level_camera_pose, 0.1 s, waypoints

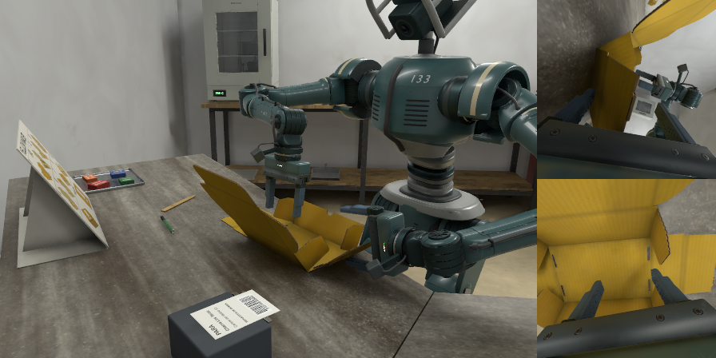R 30 385 1005, -9 99 -8, -71 -1 70, 80. L 162 379 825, -59 20 79, -12 -98 16, 100. Base. Camera 466, 0 30 96, 100 1 0
R507596501491599492429499570080 L540595456441520579488402516100 B500500500

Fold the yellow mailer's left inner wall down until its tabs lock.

R507593504494600492415499552080
